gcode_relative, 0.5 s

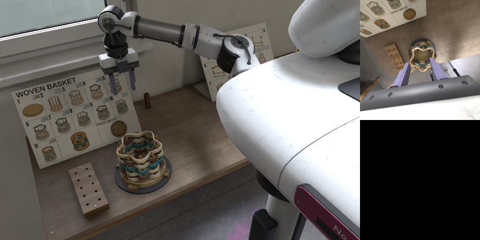R 772 208 316, 0 0 -100, -3 -100 0, 50. Base. Camera -92 408 813, 73 -33 -59, -44 -89 -5

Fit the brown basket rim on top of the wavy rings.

M100 (base) 58.5 -66.0 -5.6
